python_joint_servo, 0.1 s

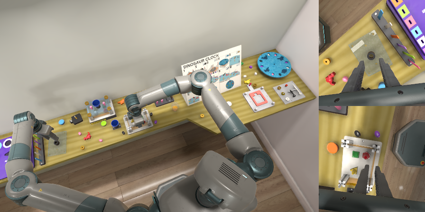R joints 90 4 -96 92 -90 84 -1, 555 95 924, 0 0 -100, -100 4 0, 17. L joints 99 56 -113 63 -78 79 -29, 670 586 935, 0 0 -100, 55 83 0, 42. Torso joints 711. Base. Camera 61 143 2041, 44 -16 -88, -40 -92 -3
right.servo_j([1.569, 0.078, -1.679, 1.597, -1.579, 1.460, -0.012])
right.gripper.move(0.017)
left.servo_j([1.736, 0.980, -1.979, 1.100, -1.365, 1.370, -0.506])
left.gripper.move(0.042)
torso.move(0.711)
base.move(0.000, 0.000, 0.000)

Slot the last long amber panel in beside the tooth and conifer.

right.servo_j([1.612, 0.141, -1.647, 1.610, -1.535, 1.496, -0.231])
left.servo_j([1.737, 0.979, -1.979, 1.100, -1.365, 1.371, -0.505])
